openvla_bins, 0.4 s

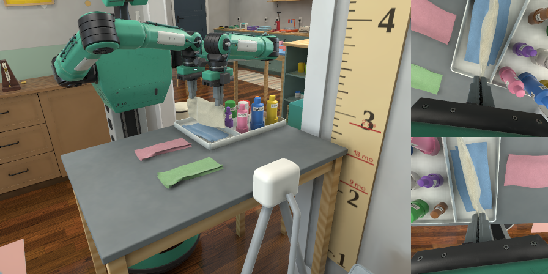R -51 -169 1196, 4 91 41, -75 29 -59, 2. L 49 -128 1094, 4 91 41, 75 -30 59, 2. Base. Camera 489, -5 -91 -41

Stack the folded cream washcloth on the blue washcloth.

159 121 163 129 149 137 1 147 125 156 129 149 137 0 128 128 128
